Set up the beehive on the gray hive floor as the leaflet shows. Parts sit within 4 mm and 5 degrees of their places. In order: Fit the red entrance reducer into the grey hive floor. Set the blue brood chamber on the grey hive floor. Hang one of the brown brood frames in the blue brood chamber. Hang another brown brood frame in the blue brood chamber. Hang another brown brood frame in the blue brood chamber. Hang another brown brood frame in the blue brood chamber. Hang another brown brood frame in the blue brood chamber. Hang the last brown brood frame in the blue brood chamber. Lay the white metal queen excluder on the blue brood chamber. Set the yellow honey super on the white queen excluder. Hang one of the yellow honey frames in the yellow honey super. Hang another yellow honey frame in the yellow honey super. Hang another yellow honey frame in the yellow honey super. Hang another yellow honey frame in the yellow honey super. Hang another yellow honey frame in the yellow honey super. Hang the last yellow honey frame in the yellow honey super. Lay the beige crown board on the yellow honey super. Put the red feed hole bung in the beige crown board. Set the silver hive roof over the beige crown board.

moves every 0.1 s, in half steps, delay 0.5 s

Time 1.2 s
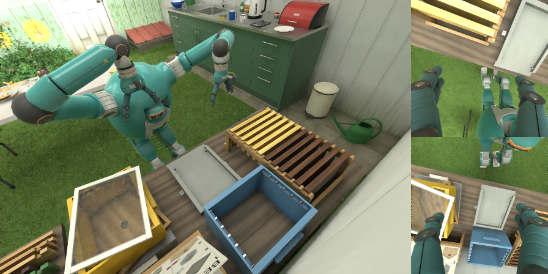C544 R431604405500600500564500577126t500425646i512574647m488574647e373569363 L515630457501600501436501423126t500575645i512426647m488426647e524584530

hold
B501502497
B505506491
B510511482
B515517473
B520523465
B524527458
B527530452
B530532448
B531534445
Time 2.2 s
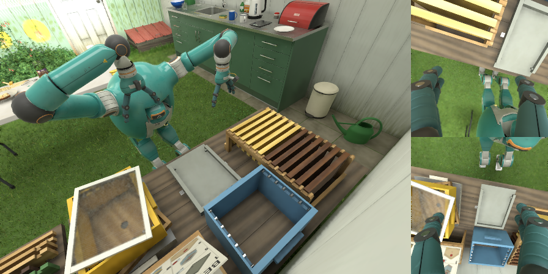C544 R432604404500600500568500574126t500425646i512574647m488574647e373569366 L518630452501600500432501426126t500575645i512426647m488426647e532584524

B532534444
B531534445
B530532447
B528530451
B525527456
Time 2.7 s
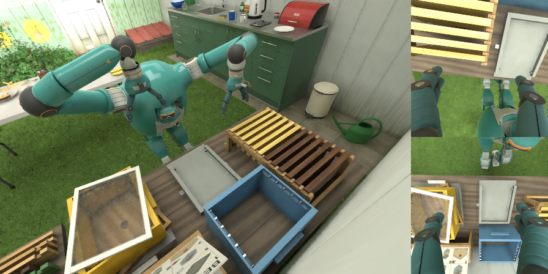C544 R438604401500600500580500560126t500425646i512574647m488574647e373569374 L532630433501600500420501440126t500575645i512426647m488426647e558584501

B521523463
B516519470
B511514478
B506508487
hold
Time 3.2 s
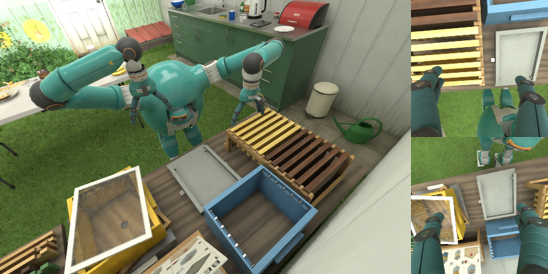C544 R444604396500600500590500544126t500425646i512574647m488574647e374569382 L542630409501600500410501456126t500575645i512426647m488426647e580584471

hold
hold
hold
hold
L516506520t500493500i500507500m500507500
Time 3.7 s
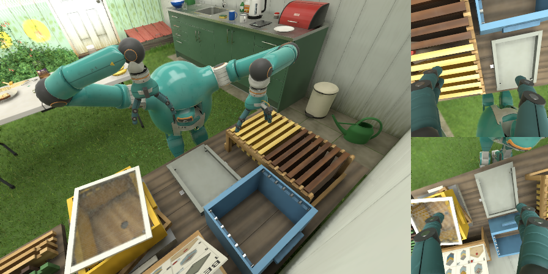C544 R445604394500600500593500537126t500425646i512574647m488574647e375569385 L544630400501600500407501463126t500575645i512426647m488426647e586584459

L533512541500498500500t500488500i500512500m500512500
L550520562500496500500t500489500i500511500m500511500
L561524574500494500500t500491500i500511500m500511500
L565524579500494500500t500493500i500511500m500511500
L565526579t500494500i500511500m500511500
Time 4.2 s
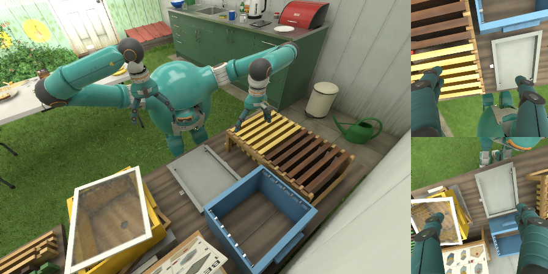C544 R445604394500600500593500537126t500425646i512574647m488574647e375569385 L545630402501600500407501463126t500574646i512428647m488428647e587584462

L563526578500496500500t500494500i500511500m500511500
L559524573500494500500t500494500i500511500m500511500
L537514546t500493500i500511500m500511500
Lt500492500i500511500m500511500
L501500498t500491500i500512500m500512500
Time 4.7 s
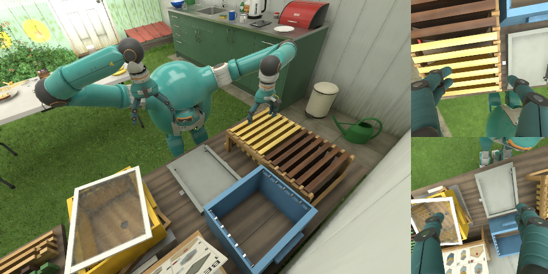C544 R445604394500600500593500537126t500425646i512574647m488574647e375569385 L560636421501600500409501459095t500558646i512446647m488446647e593590487

Lt500491500i500512500m500512500
L500500500t500491500i500505500m500505500
Lt500491500i500506500m500506500
Lt500489500
Lt500499499i500502499m500502499
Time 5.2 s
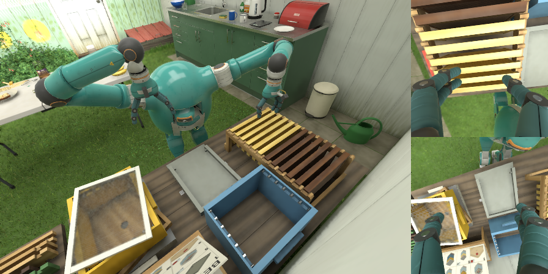C544 R445604394500600500593500537126t500425646i512574647m488574647e375569385 L568640432501600500410500457068t500548646i512463647m488463647e593593501

Lt500491498i500509498m500509498
Lt500496500i500501500m500501500
Lt500491499i500505499m500505499
Lt500481495i500511497m500512497
Lt500499500i500497500m500497500
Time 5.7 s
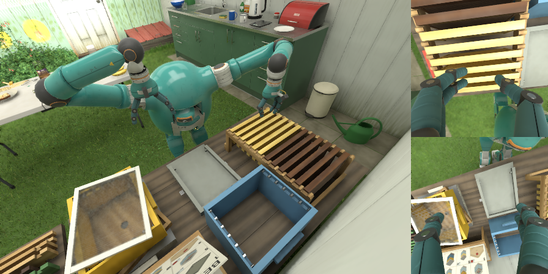C544 R445604394500600500593500537126t500425646i512574647m488574647e375569385 L568640432501600500410501457046t500535646i512471647m488471647e593593501

hold
Lm500491502
Li500496501e500506500
L500502500501500503500
hold
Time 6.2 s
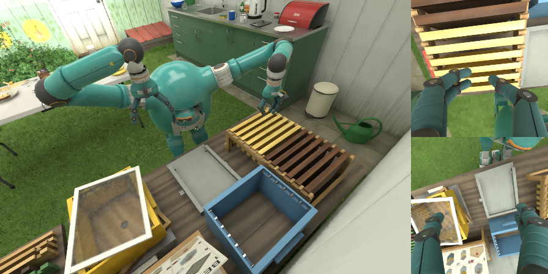C544 R445604394500600500593500537126t500425646i512574647m488574647e375569385 L568640432501600500410501457022t500520643i512480645m488481645e593593501

L502498501500500500500e499494502
Le499494502
Le511538488
Le521570476
Rt500505500i500495500m500495500 L499504504e528596473
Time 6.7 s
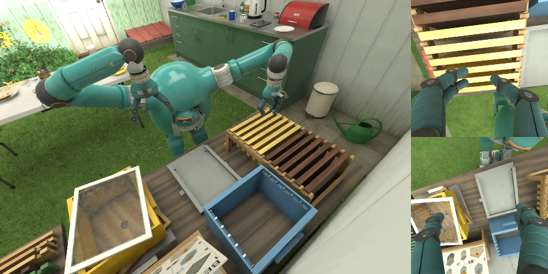C544 R445604394500600500593500537126t500425646i512574647m488574647e375570385 L568640432500600500410500457039t500528645i512472646m488472647e593594501

Rt500512500i500488500m500488500 L508508520e528614487
Ri500489500m500489500 L522514539
Rt500510499i500490499m500490499 L537518556496490509500
Rt500507499i500490499m500490499 L549520571e515646549
Rt500506500i500489500m500489500 L563520583e508628575
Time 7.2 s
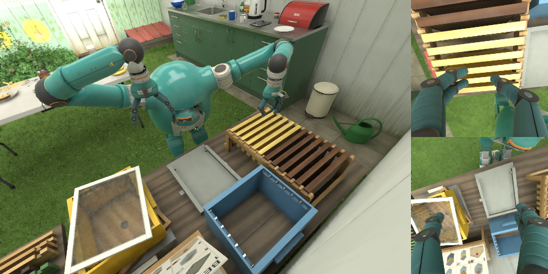C544 R445604394500600500593500537126t500426646i512572647m488572647e375569385 L569639430503600501409503458039t500528645i512472647m488472647e593594498

Rt500506500i500488500m500488500 L575522596496482507500e497600602
Rt500506500i500487500m500487500 L581524602498482503500e486570618
Rt500508500i500488500m500488500e500502500 L583524603500484500500e476546626
Rt500508500i500488500m500488500 L585522607499486497500e468530630
Rt500509500i500488500m500488500 L585526610499488497500e460524625
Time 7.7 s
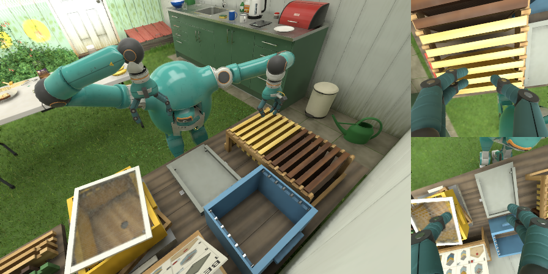C544 R445604394500600500593500537095t500442645i512554646m488554646e375569385 L570641434502600501408502461039t500528645i512472647m488472647e597611497

Rt500509500i500495500m500495500 L585526607e454516619
Rt500509500i500495500m500495500 L570524590502494497500e459514590
Rt500510500i500497500m500497500 L552520563501496498500e471516555
Rt500503500i500496500m500496500 L542518549501496498500e476514539
Rt500514498i500487498m500487498 L537518546e476508539
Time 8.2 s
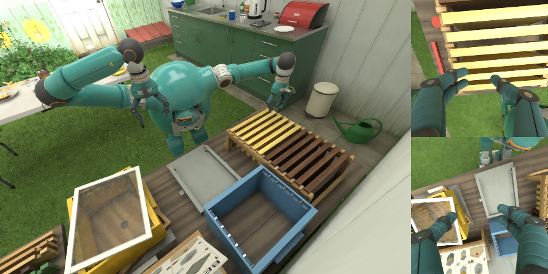C544 R445604394500600500593500537067t500452646i512536647m488536647e375569385 L587647455499600499412499452039t500528645i512472647m488472647e592623522

Rt500505500i500499500m500499500 L537522549501498498500e473494540
Rt500504500i500499500m500499500 L540540558500496500500e464502550
Ri500505501m500505501 L542556564500494500500e458490556
L535574562500494500500e455478557
Ri500503500m500503500e500500500 L527582554499494497500e459480547
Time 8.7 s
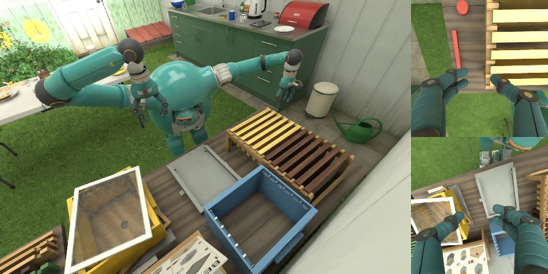C544 R445604394500600500593500537048t500464645i512529646m488529646e375569385 L601653473500600500414500449039t500528645i512472647m488472647e583627539

Re500504500 L513592545501494498500e465504534
L506598538500494500500
L503598531498494499500
L501596527
L501578517500498500500
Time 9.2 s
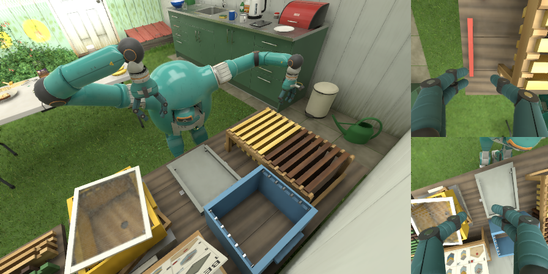C544 R445604394500600500593500538045t500468645i512530647m488530647e374569385 L611669489500600500416500445039t500528645i512472647m488472647e572623552

L500556507
L499530502
L500510500
L500502500
hold
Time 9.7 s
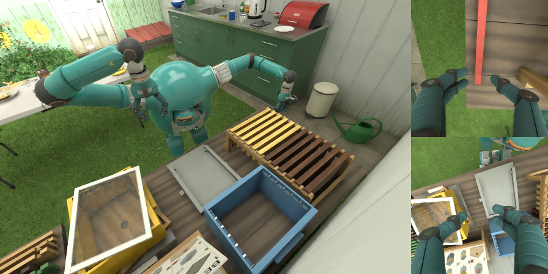C544 R445604394500600500593500537046t500468645i512531646m488531646e375569385 L612694498500600500419500442039t500528645i512472647m488472647e566631557

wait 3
R502502497
R508504491499500497500
R514506483497500493500
R520506477496500492500
R526508469495500489500e507514486
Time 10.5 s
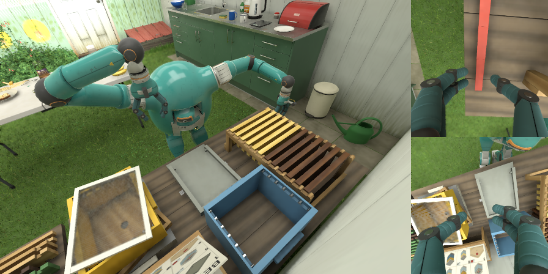C544 R445604394500600500593500537046t500468645i512531646m488531646e375569385 L612698498500600500419500442039t500528645i512472647m488472647e566632557

R533512462492500487500e509518482
R538512453489502483500
R544508448486502481500
R548504443483500479500
R552502436481500475500
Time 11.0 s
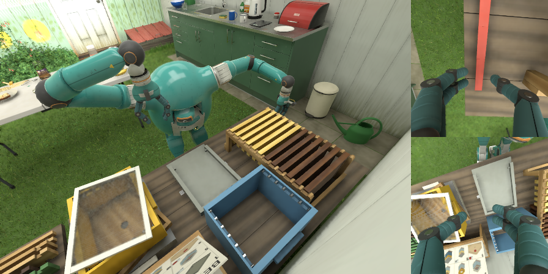C544 R450605389506600497593495538046t500468645i512531646m488531646e376571383 L612698498500600500419500442039t500528645i512472647m488472647e566632557

R556498431479502474500e508520484
R557492425475500473500e511524481
R559486422471500471500e509524482
R560480417468500469500e508524484
R558476414465498469500e508526484
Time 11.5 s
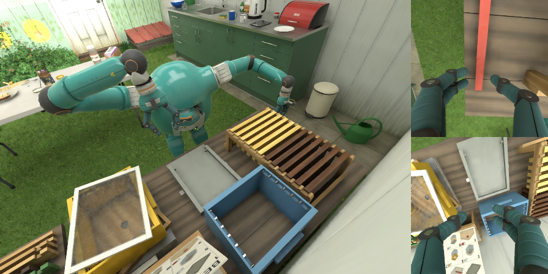C544 R462607374524596484591483538046t500468645i512531646m488531646e378575380 L612698498500600500419500442039t500528645i512472647m488472647e566632557

R556468412462496470500e508526484
R553464413460496471500e506528484
R549458415455494470500e507534483
R544454419454492472500e507538483
R539452423450492474500e507540483
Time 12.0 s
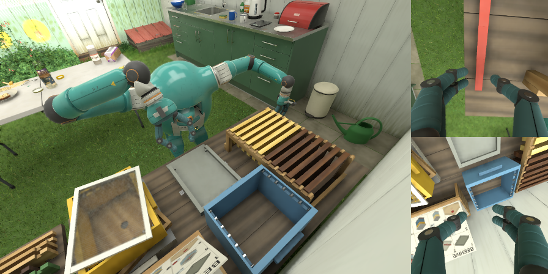C544 R479602352548579461585471545046t500468645i512531646m488531646e381581375 L612698498500600500419500442039t500528645i512472647m488472647e566632557

R533450428448492477500e506540484
R528450437447490479500e504540486
R522454445445490482500e504544486
R517458456442490486500e504548486
R513466466442490490500
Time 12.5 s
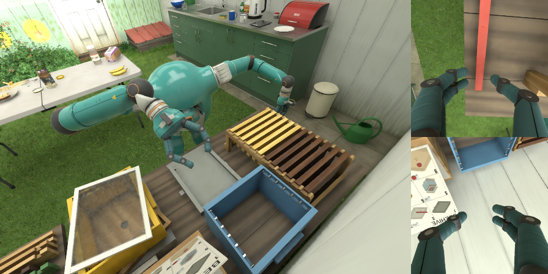C544 R493590329567543440574472561046t500468645i512531646m488531646e383590370 L612698498500600500419500442039t500528645i512472647m488472647e566632557

R511476476441488494500
R508486484440488500500
R509498494439490505500
R512510503441488509500
R520520513440486515500
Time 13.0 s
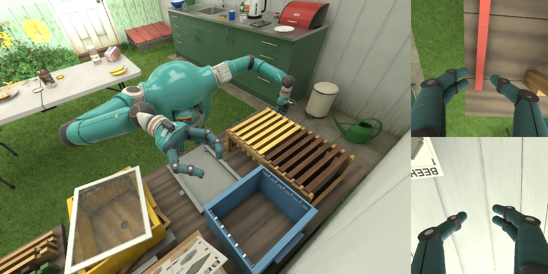C544 R499577315577500436564497577046t500468645i512531646m488531646e385602367 L612698498500600500419500442039t500528645i512472647m488472647e566632557

R532526524438484521500
R554536538435480529500
R574544552431476535500
R584554561429472542500e551490488
R586566565429470549500e557480490
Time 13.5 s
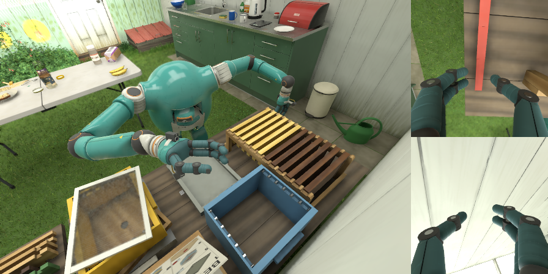C544 R503576315585473454553544572046t500468645i512531646m488531646e385615365 L612698498500600500419500442039t500528645i512472647m488472647e566632557

R580582561429470556500e563470492
R566588549431472557500e557462497
R550600533433474561500e558462500
R532600517437478561500e559464501
R516594498441482564500e556460506
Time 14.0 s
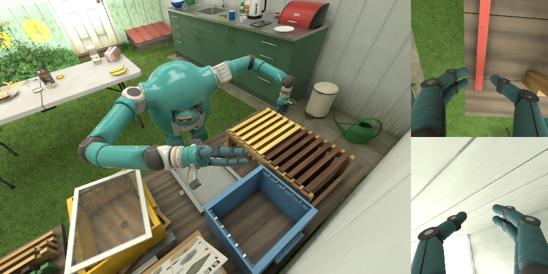C544 R522590329599487490516592535046t500468645i512531646m488531646e397615362 L612698498500600500419500442039t500528645i512472647m488472647e566632557

R498586482443484563500e555460508
R484574470447488561500e548458511
R472562459451492559500e543462512
R463540454455496557500e542464513
R458528451459498554500e542472513
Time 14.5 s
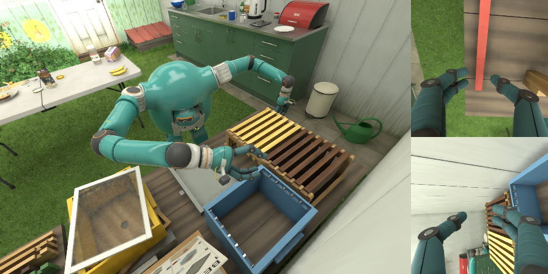C544 R534617337591541504462588473046t500468645i512531646m488531646e412606363 L612698498500600500419500442039t500528645i512472647m488472647e566632557

R457514449462500549500e536472514
R454500450466504544500e534470513
R453490454469506542500e528472516
R456486461473506537500e526480512
R463482466477506530500
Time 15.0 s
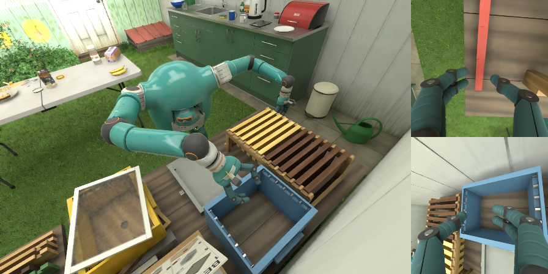C544 R525633325558580482430537439046t500468645i512531646m488531646e424597366 L612698498500600500419500442039t500528645i512472647m488472647e566632557

R468480472481506525500
R472478477484506521500
R478482483489506517500
R485488490492504512500
R492494494496502507500
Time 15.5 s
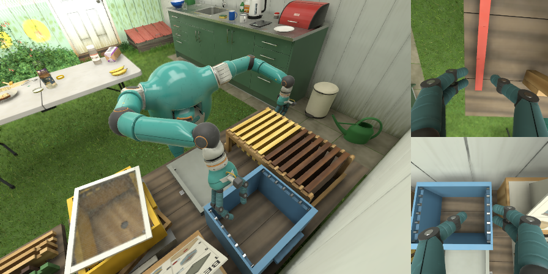C544 R513631313526586457421493438046t500468645i512531646m488531646e431591369 L612698498500600500419500442039t500528645i512472647m488472647e566632557

hold
hold
hold
L499520497t500498500i500502500m500502500
L501540496500502500500t500487497i500510498m500510498
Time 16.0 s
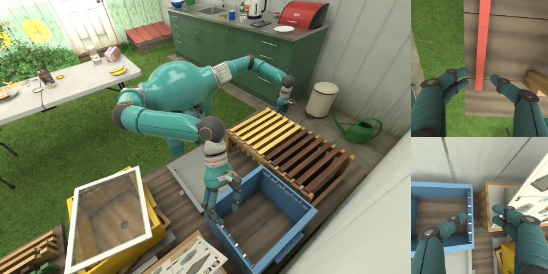C544 R507627308512584448421476443046t500468645i512531646m488531646e434588371 L612698498500600500419500442039t500528645i512472647m488472647e566632557

L502546497t500497500i500503500m500503500
L502540497t500486496i500512497m500512497
L501524498t500504502i500499501m500498501
Li500498501
hold
Lt500497501i500503501m500503501
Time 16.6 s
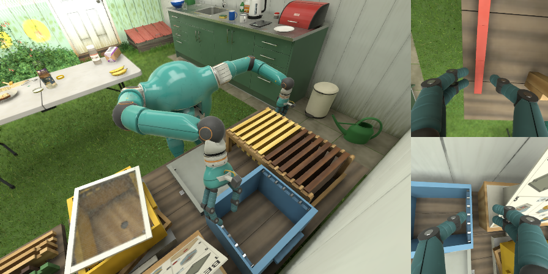C544 R507627308512584448421476443046t500468645i512531646m488531646e434588371 L612704497500600500418500442028t500522644i512477646m488477646e567635556

Lt500492500i500508500m500508500
Lt500491497i500507498m500507498
Lt500497500i500503500m500503500
Lt500496500i500504500m500504500
Lt500493498i500505499m500505499
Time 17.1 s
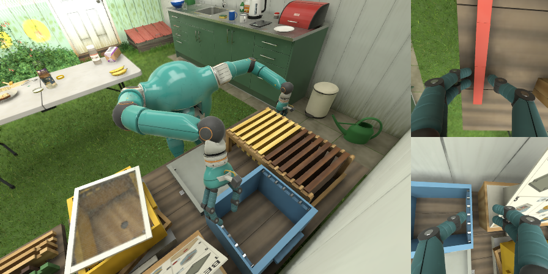C544 R507627308512584448421476443046t500468645i512531646m488531646e434588371 L612708497500600500418500442030t500524646i512477646m488477647e567636555

Lt500481491i500515494m500515494
Lt500471483i500523489m500523489
L500498500t500471483i500523489m500523489
L500490500t500471483i500524489m500524489
L500482500i500525488
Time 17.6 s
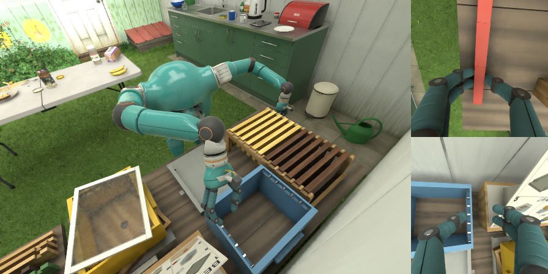C544 R507627308512584448421476443046t500468645i512531646m488531646e434588371 L612708497500600500418500442016t500516646i512484647m488483647e567636555

L500478500
L500476500
L500484500
hold
hold
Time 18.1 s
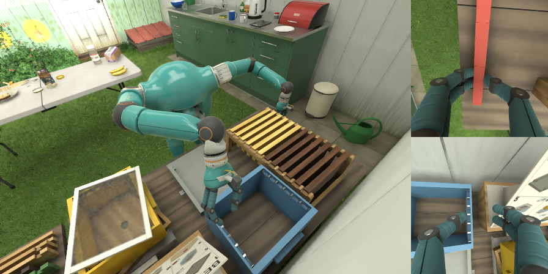C544 R507627308512584448421476443046t500468645i512531646m488531646e434588371 L612707497500600500418500442012t500513644i512485646m488485646e567635555

hold
L511484483497500501500
L526468462495500504500
L539452442494500508500
L548440431492500512500
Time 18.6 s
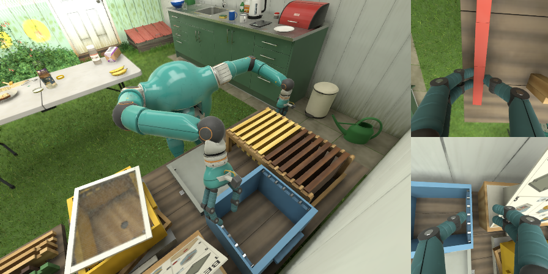C544 R507627308512584448421476443046t500468645i512531646m488531646e434588371 L612703497500600500418500442012t500513644i512485646m488485646e567634556

L552434426492500512500
L553436425492500512500
L551436424491500511500
L550436425491500511500
L550436425491502511500
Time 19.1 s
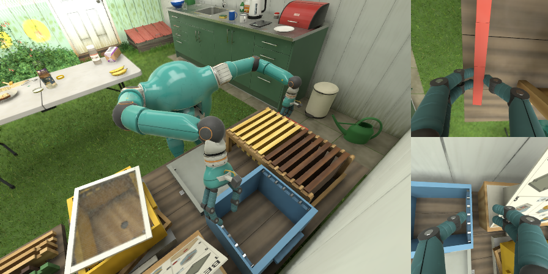C544 R507627308512584448421476443046t500468645i512531646m488531646e434588371 L620693486494600496419493442012t500513644i512485646m488485646e576631547

L549438427492502512500
L541452443494500508500
L528466461495500504500
L520476470495500504500
L520476470
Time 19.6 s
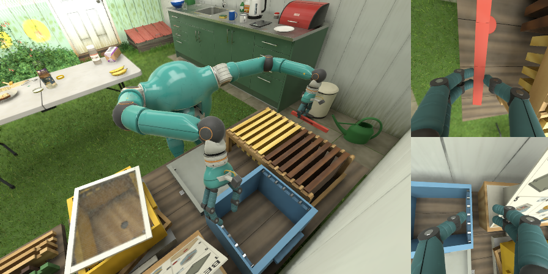C544 R507627308512584448421476443046t500468645i512531646m488531646e434588371 L633676465483598488420479444012t500513644i512485646m488485646e590622526

L521476468496500502500
L517476468495500504500
L513478470
L509480468498500503500
L508482467498500503500
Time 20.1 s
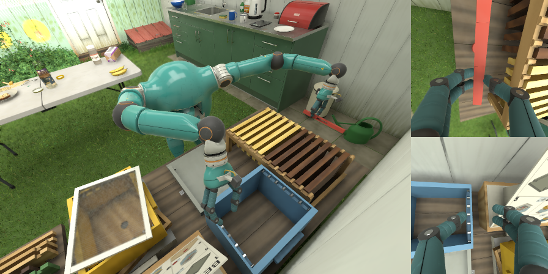C544 R507627309512584448421476443046t500468645i512531646m488531646e434588371 L641666454477596484421472445012t500513644i512485646m488485646e595612509

L506480466498500503500
L502478458498500503500
L484472434497500505500
L464472413497502505500
L442480411498502503500
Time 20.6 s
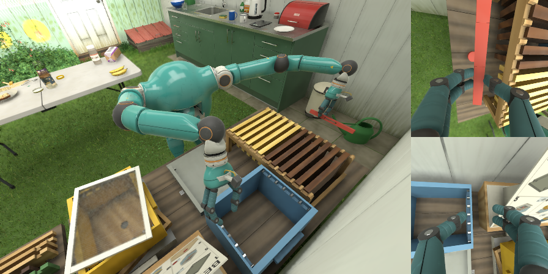C544 R507627309512584448421476443046t500468645i512531646m488531646e434588371 L644660446474595481423468446012t500513644i512485646m488485646e597614498

L426490417
L419496424
L417498426
L414498428
L410500433
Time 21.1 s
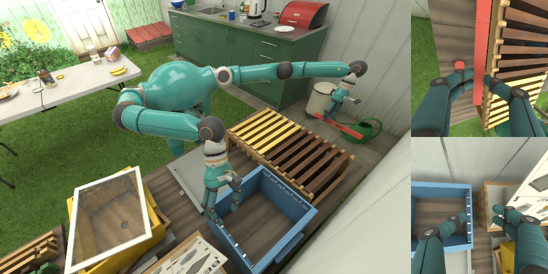C544 R507627308512584448421476443046t500468645i512531646m488531646e434588371 L638654428470593479424464447012t500513644i512485646m488485646e598617485

L406500442500500500500e499522480
L401498451501500498500
L396498462502500497500
L391500473504500498500
L390500482504500498500
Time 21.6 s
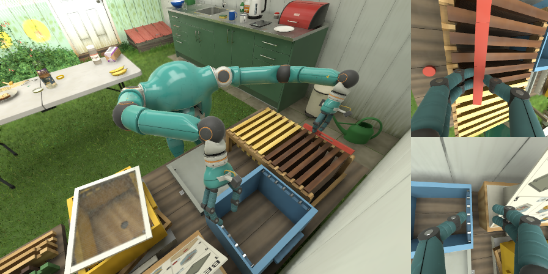C544 R507627308512584448421476443046t500468645i512531646m488531646e434588371 L615654408471593479423464447012t500513644i512485646m488485646e598621483

L389500486505498496500
L388500488505496496500
L388500488505492496500t500472484m500525488
L388500488508486496500
L387498489509480497500
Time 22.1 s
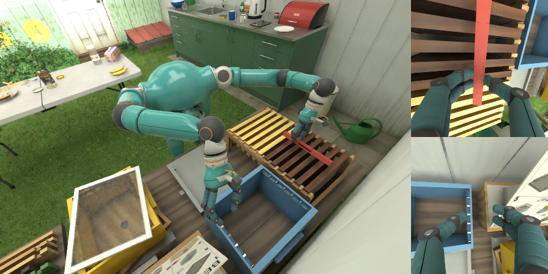C544 R507627308512584448421476443046t500468645i512531646m488531646e434588371 L587654398474595481422468446012t500513644i512485646m488485646e598624478

L388498488509474497500
L390500489512470496500e476484424
L392500488512466496500e470474420
L396500490512464496500e466470422
L398504494511464498500e459476422
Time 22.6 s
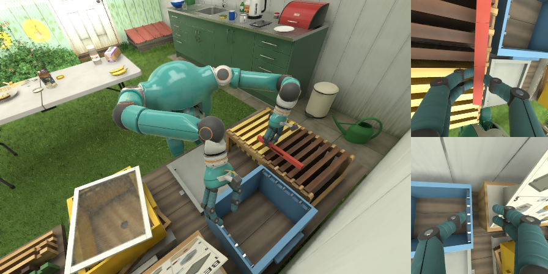C544 R507627308512584448421476443046t500468645i512531646m488531646e434588371 L556654394481597485427476436012t500513644i512485646m488485646e595627466

L412506494508468498500e459488432
L449504497506480499500
hold
hold
hold
